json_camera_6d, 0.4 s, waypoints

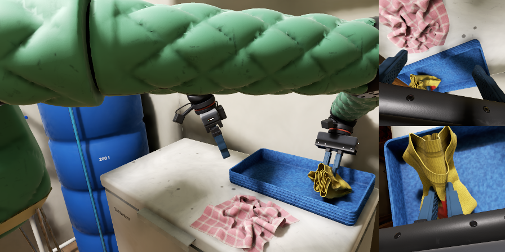R 435 145 810, -31 94 -12, -72 -16 68, 14. L 95 58 772, 39 87 31, -7 -30 95, 110. Base. Camera 504, -10 -95 -31
{"right": {"position": [0.435, 0.145, 0.810], "rotation": [-0.619, -0.295, -0.727, -0.719, -0.157, 0.677], "gripper": 0.014}, "left": {"position": [0.095, 0.058, 0.772], "rotation": [-0.918, 0.393, 0.057, -0.071, -0.304, 0.950], "gripper": 0.110}, "base": [0.000, 0.000, 0.000]}

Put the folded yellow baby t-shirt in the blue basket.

{"right": {"position": [0.435, 0.153, 0.812], "rotation": [-0.619, -0.297, -0.727, -0.720, -0.154, 0.676], "gripper": 0.012}, "left": {"position": [0.095, 0.058, 0.771], "rotation": [-0.918, 0.393, 0.058, -0.071, -0.305, 0.950], "gripper": 0.110}, "base": [0.000, -0.001, 0.001]}
